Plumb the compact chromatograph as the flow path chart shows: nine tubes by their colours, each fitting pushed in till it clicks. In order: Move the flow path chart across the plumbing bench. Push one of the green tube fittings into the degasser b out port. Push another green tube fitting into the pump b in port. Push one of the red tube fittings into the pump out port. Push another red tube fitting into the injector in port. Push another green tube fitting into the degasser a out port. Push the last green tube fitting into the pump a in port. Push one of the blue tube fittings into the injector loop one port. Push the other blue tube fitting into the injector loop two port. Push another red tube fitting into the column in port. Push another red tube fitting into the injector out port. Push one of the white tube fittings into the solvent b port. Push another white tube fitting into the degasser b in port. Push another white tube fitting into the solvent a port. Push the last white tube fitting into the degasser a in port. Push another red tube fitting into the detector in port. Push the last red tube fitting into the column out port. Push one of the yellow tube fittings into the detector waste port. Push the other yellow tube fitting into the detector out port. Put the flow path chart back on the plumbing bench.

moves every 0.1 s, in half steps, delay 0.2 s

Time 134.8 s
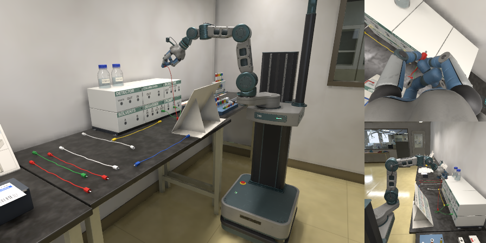C517 R470520625434572522555526580000t500474660i506500651m500488639r523500598e580476583

B567500497
B567500497
B566500497
B563499497
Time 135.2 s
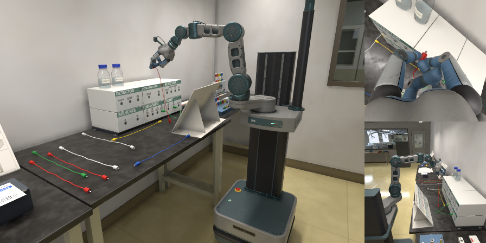C517 R454520602434572522555526579000t500474660i506500651m500488639r523500598e563476559

B558499497
B552500499
B544500500
B536500499
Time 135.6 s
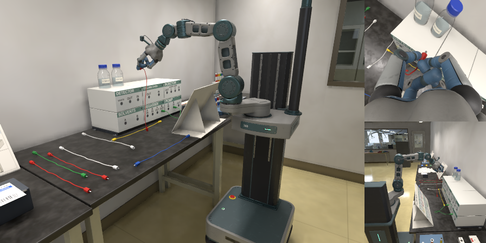C517 R439520582435572523556526579000t500474660i506500651m500488639r523500598e548476539

B528500499
B519500500
hold
hold
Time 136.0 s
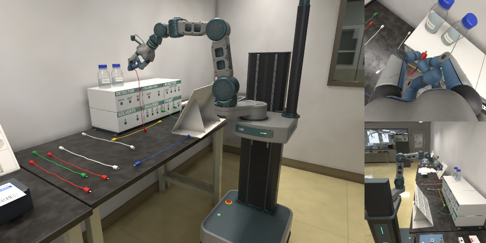C517 R432520572435572523557526578000t500474660i506500651m500488639r523500598e541476528

hold
hold
hold
hold
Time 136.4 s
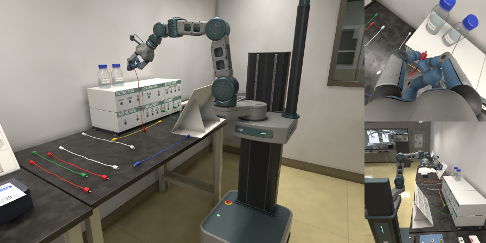C517 R432520572435572523556526578000t500474660i506500651m500488639r523500598e541476528

hold
hold
hold
R512502518
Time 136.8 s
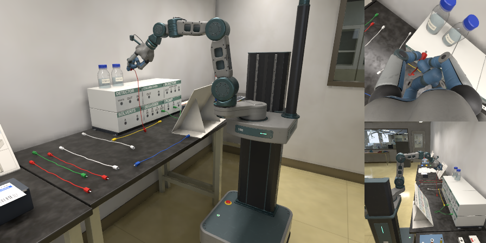C517 R432520572435572523556526578000t500474660i506500651m500488639r523500598e541476528

R526506538
R542510564
R551512579
R556514588500498500500
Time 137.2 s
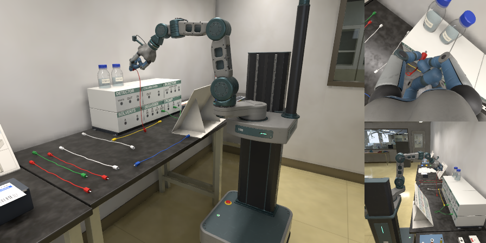C517 R437521579435572523556526578000t500474660i506500651m500488639r523500598e543476530

R559514591
R560514592
R560514592
R559516591
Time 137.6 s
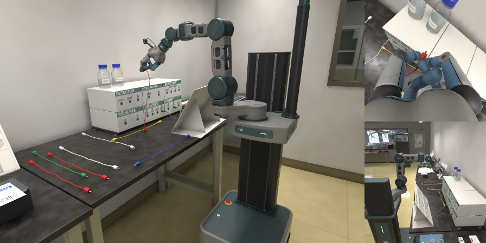C517 R449524598434572523556526579000t500474660i506500651m500488639r523500598e545476537

R562520587
R568528581
R573536574
R580544561
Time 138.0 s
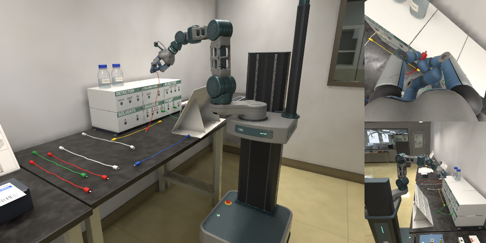C517 R462529617435572523556526579000t500474660i506500651m500488639r523500598e546476546

R583552550500498500500
R585558542
R586562539
R585562538
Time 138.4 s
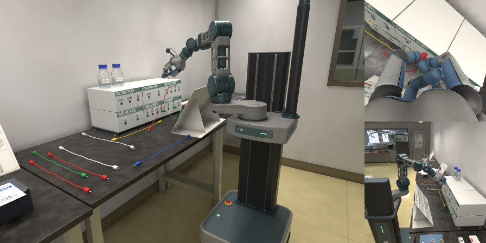C517 R479539628434572523555526579000t500474660i506500651m500488639r523500598e548476553

R584560540
R581560542
R576562547
R567562552
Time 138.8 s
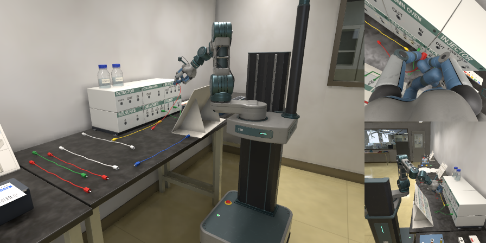C517 R496552637434572523555526579000t500474660i506500651m500488639r523500598e551477563

R560560556
R552556561
R544554563
R539554566
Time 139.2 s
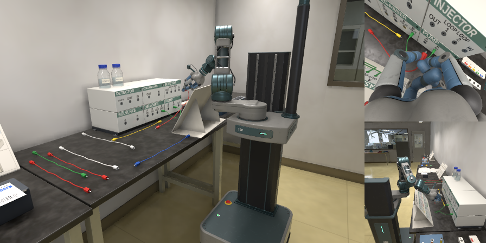C517 R509565649434572522555526580000t500474660i506500651m500488639r523500598e557480579

R535552567500500500500
R532550567
R532550567500500500500
R527552565
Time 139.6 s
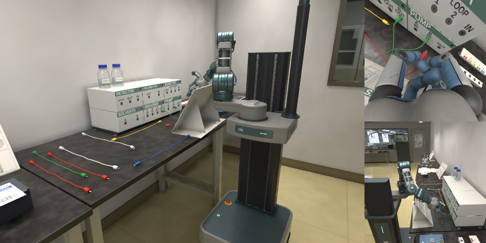C517 R516576663434572522554526580000t500474660i506500651m500488639r523500598e563487597

R519552563
R495550549
R468548534
R449542519
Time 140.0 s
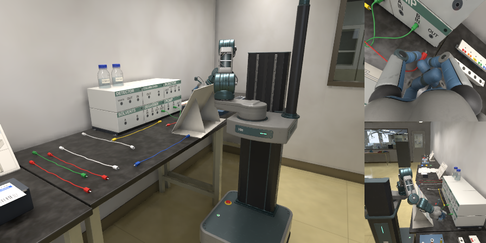C517 R519587676434572521554526580000t500474660i506500651m500488639r523500598e567497611

R441536510
R443528504
R452524504
R471516502
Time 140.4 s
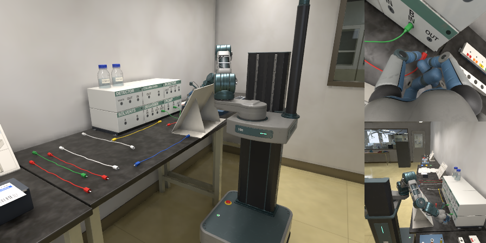C517 R508595679434572521554526580000t500474660i506500651m500488639r523500598e561502616

hold
hold
hold
hold
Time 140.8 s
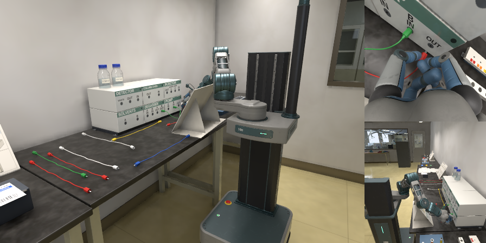C517 R504597679434572522555526580000t500474660i506500651m500488639r523500598e559504616

hold
hold
R494500501500506500500
R489498504500512500500
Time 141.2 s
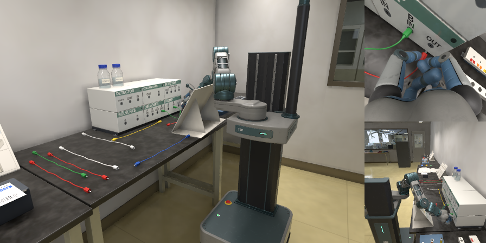C517 R504597679434572522555526580000t500474660i506500651m500488639r523500598e559504616

R485498506499514498500
R486498508499514498500
R486498508
R488500507
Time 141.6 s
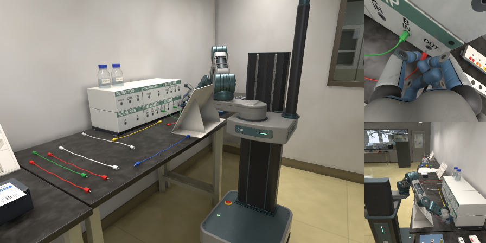C517 R502597681437572527562526574000t500474660i506500651m500488639r523500598e555503614

R489500509
R490498508
hold
hold
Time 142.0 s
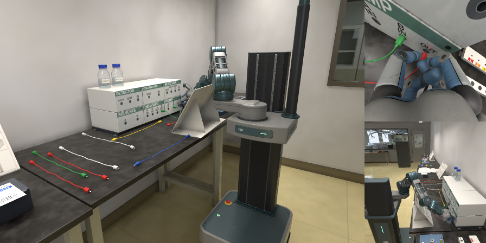C517 R500597682437573528563526573000t500474660i506500651m500488639r523500598e554503614

hold
R493498504502504499500
R489498506502508499500
R489498509
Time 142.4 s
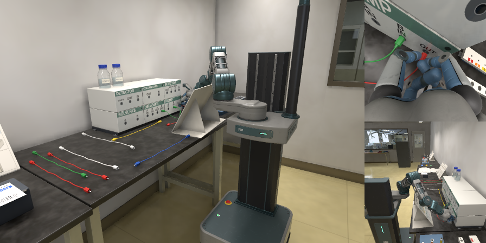C517 R500597682438573528563526573000t500474660i506500651m500488639r523500598e554503614

R488498511
R486498512
R486498512501502502500
hold
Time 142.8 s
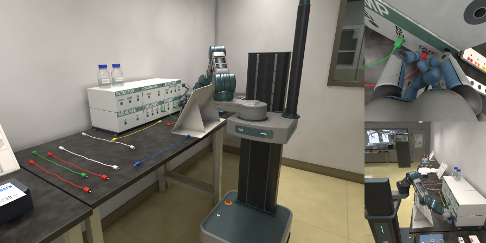C517 R499597682439573529565526572000t500474660i505500650m500488639r523500598e553503613

hold
hold
R498498501
R503498496500500500500
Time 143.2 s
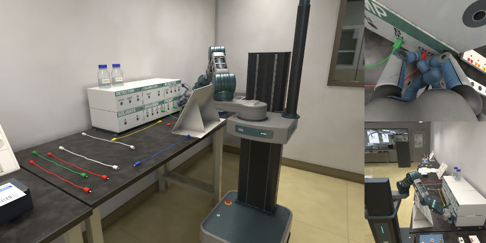C517 R498597683438573529565526571000t500474660i506500650m500488639r523500598e552503614

R503498496
hold
R503500496
hold
hold
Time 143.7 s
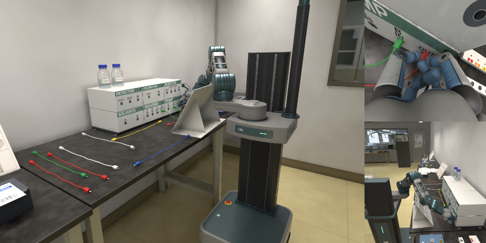C517 R498597683438573529565526571000t500475660i506500651m500488639r523500598e552503613

Rt500486499i485500489
Rt500490496
Rt500490496
Rt500485498
Rt500491501
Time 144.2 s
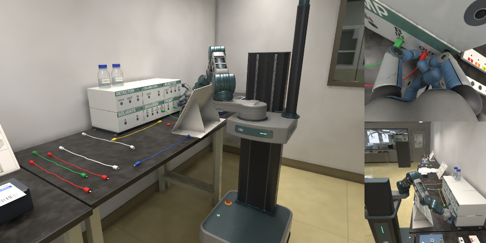C517 R499597682438573529565526571004t500465656i505500650m500488639r523500598e553503613

Rt500497501
Rt500502501
hold
Rt500501500
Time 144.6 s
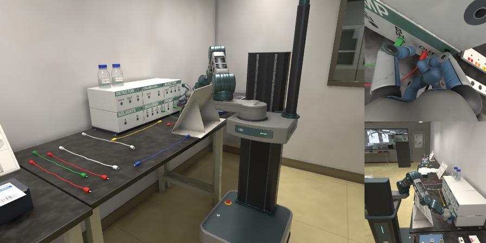C517 R499597682438573529565526571011t500458657i505500650m500488639r523500598e553503613

Rt500501500
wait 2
R513482491500496500500
R525468479500490500500
R536464462501480502500
R537472447501472502500
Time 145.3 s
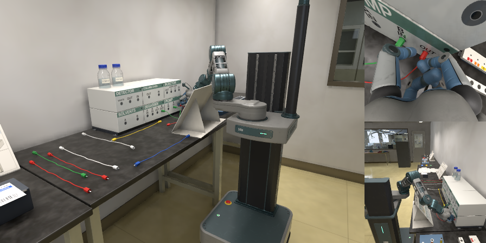C517 R501593680437573527563526573010t500459657i505500650m500488639r523500598e555501612

R528482439500464500500
R513490433500460500500
R495498432498460501500
R480500431498460501500
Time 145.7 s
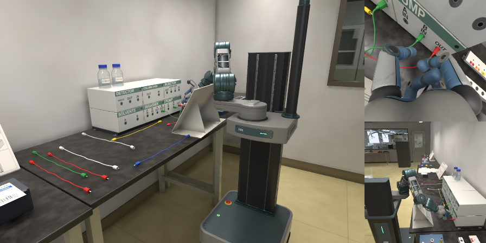C517 R507589668433573513544525586010t500459657i505500650m500488639r523500598e560497610

R466500430500460500500
R458498432500460500500
R453498432498460501500
R451500431498460501500
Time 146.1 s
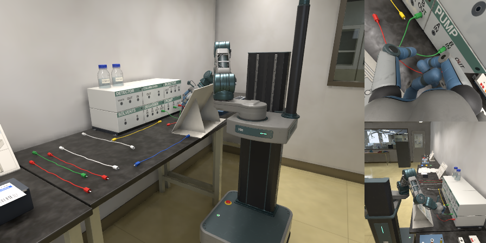C517 R501589652431573493518525595010t500459657i505500650m500488639r523500598e558497609

R449502432500460500500
R448502431500460500500
R451506431498460501500
R453508432498460501500
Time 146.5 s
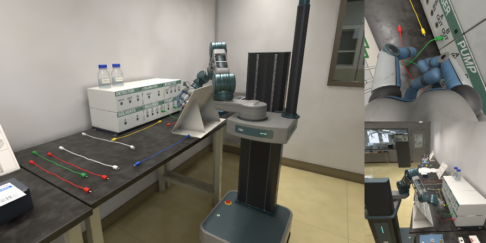C517 R491589637436572474490526596010t500459657i505500650m500488639r523500598e551498609

R455514431500460500500
R460520431500462500500
R466528434498462501500
R472534438498464501500
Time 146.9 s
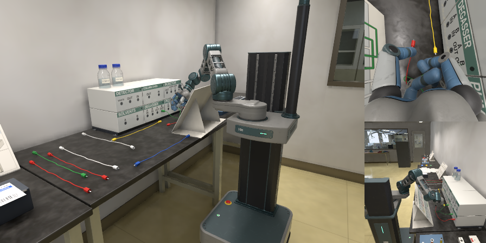C517 R482592622446572457463526589010t500459657i505500650m500488639r523500598e543501609

R480542456501472502500
R488544475501484502500
R496530489500492500500
hold
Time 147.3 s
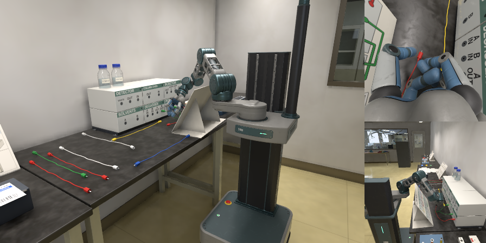C517 R478600612455572446445526580010t500459657i505500650m500488639r523500598e536507611

hold
hold
hold
R494518497500502500500
R486536492500504500500
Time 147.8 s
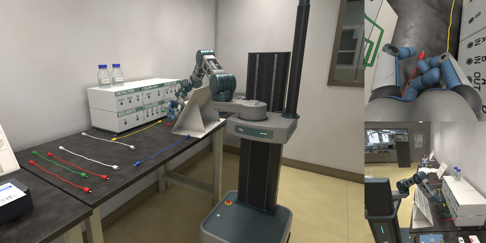C517 R478602612456572446444526579010t500459657i505500650m500488639r523500598e535508611

R486540492500504500500
R493532495
R499526498
R499520498
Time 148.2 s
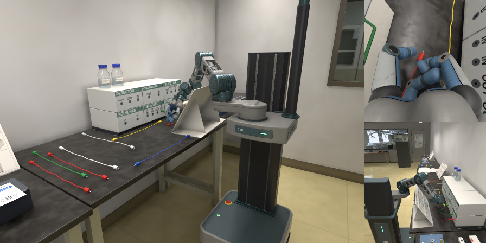C517 R476608610455572446446526580010t500459657i505500650m500488639r523500598e533512612

R499512498
R500504500
hold
hold
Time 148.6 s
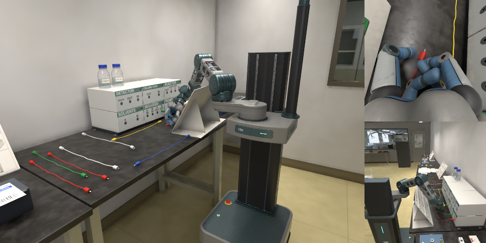C517 R475612610455572446446526580010t500459657i505500650m500488639r523500598e532514613

hold
hold
R499500498
R496500497
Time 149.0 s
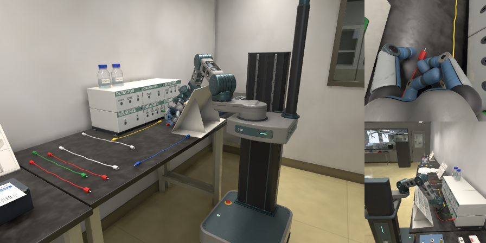C517 R475612610455572447446526580010t500459657i505500650m500488639r523500598e532514613

hold
hold
hold
Rt500511500
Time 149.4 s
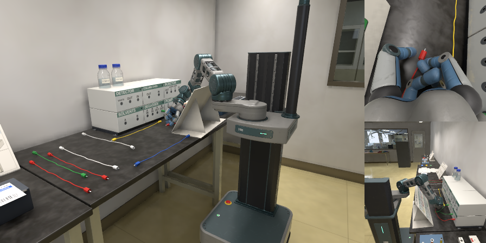C517 R475612610455572447446526580010t500459657i505500650m500488639r523500598e532514613

Rt500514502
Rt500515501
Rt500515500
Rt500517498
